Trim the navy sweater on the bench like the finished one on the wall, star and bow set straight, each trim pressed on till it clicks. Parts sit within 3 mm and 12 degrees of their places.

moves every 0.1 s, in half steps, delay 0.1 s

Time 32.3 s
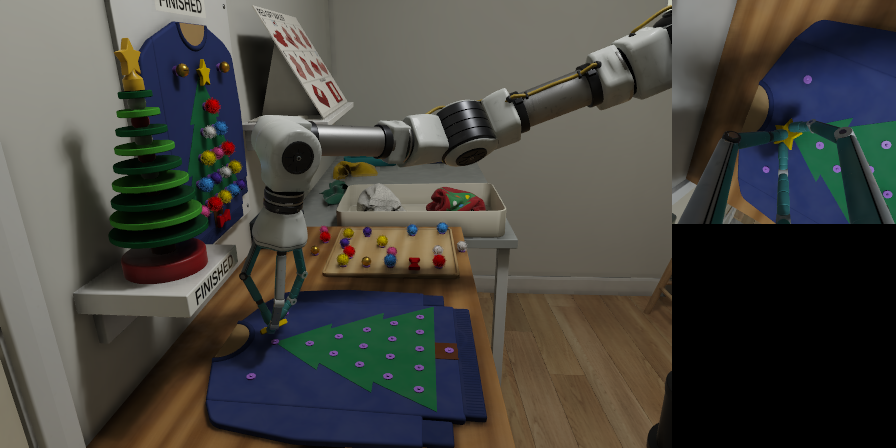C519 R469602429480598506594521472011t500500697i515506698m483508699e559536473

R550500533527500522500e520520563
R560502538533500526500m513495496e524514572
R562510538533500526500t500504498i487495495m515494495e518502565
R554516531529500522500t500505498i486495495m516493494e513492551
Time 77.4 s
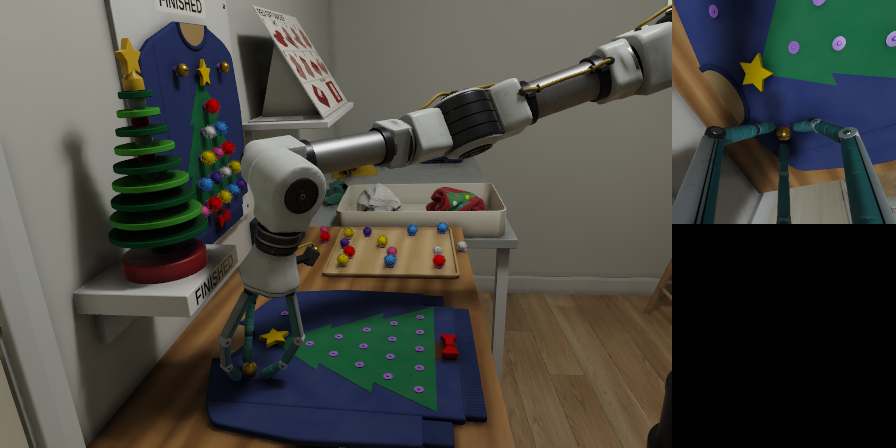C519 R464607404471596505532515406032t500477700i519511699m480511699e555529455

Rt500505500
R502490498t500505500i496498500m504498500
Rt500505500i496498500m504498500
Rt500505500i496498500
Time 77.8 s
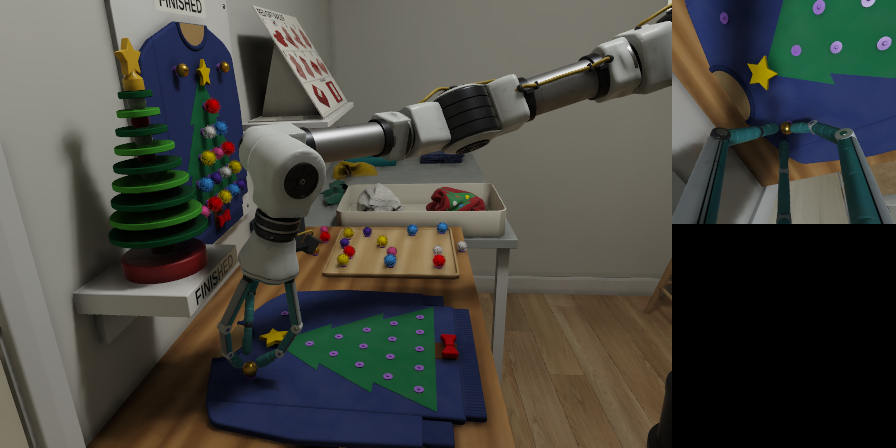C519 R464602404471596505532514406020t500484700i515508699m485509699e555527457

Rt500505500i496498500m503498500
Rt500505500i496498500m503498500
Rt500505500i496498500m503498500
Rt500505500i496498500m503498500
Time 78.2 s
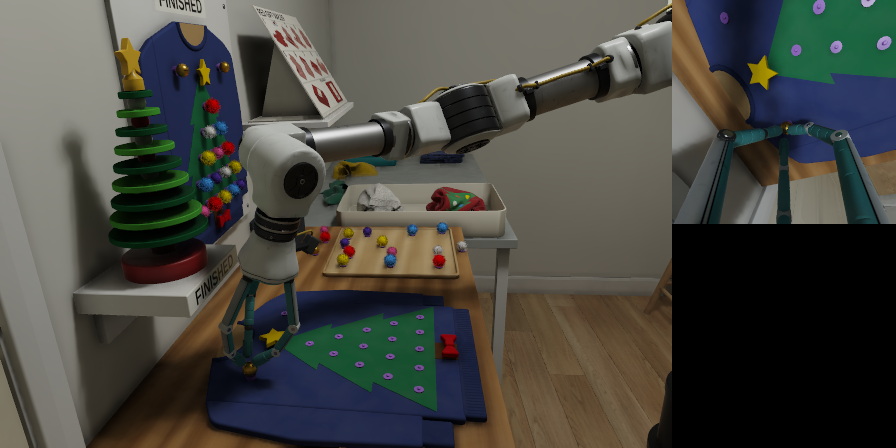C519 R464602404471596505532514406010t500490700i510506699m489506699e555527457

Rt500505500i496498500m503498500
Rt500504500i496497500m503498500
Ri496497500m504498500
R502504498i496497500
R502510498m504498500
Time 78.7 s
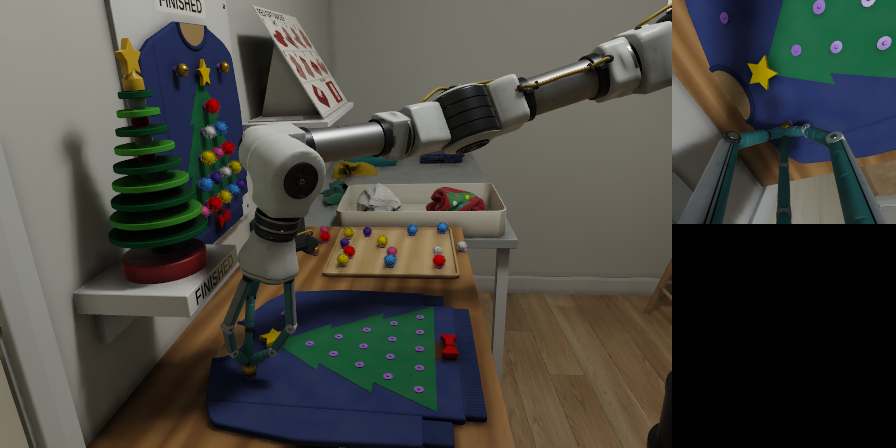C519 R464602404471596505532515406000t500495700i505504700m493504700e555527457

R502522498i498498499m501499500
R502532500t500507497i493496497m506497497
R500546500m506497497
R498558502t500511496i491495498m509495496
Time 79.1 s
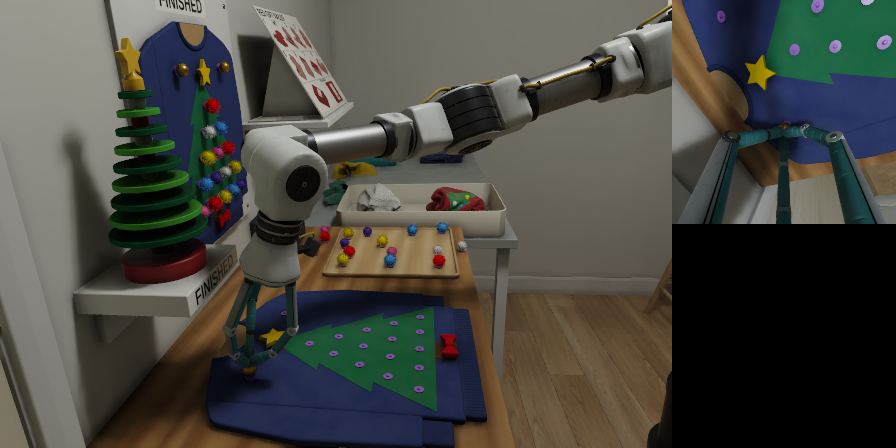C519 R464603404471596505532515406000t500494700i504502698m494503699e555527456

R498558502
Rm509496496
R496556502t500511497m509496497
hold
